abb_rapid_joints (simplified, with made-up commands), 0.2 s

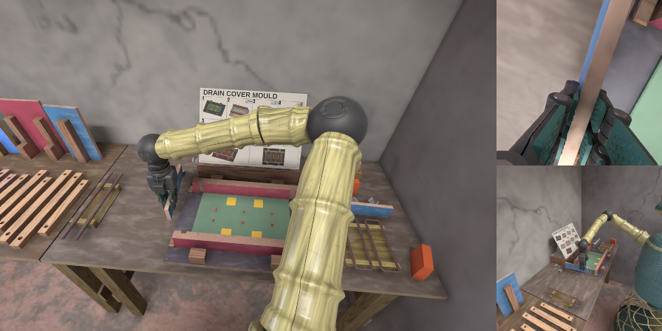R joints 116 21 66 111 -71 -69 79, 633 61 854, 0 0 -100, 3 -100 0, 13. Torso joints 489. Base. Camera 117 -199 1492, 75 -1 -67, 1 -100 3
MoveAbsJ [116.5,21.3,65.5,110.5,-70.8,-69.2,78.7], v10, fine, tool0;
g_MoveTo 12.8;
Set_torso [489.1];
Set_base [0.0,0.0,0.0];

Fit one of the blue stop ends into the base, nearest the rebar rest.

MoveAbsJ [119.6,23.7,66.9,112.5,-68.0,-71.3,80.0], v300, fine, tool0;
g_MoveTo 7.7;
Set_base [0.2,0.0,0.0];
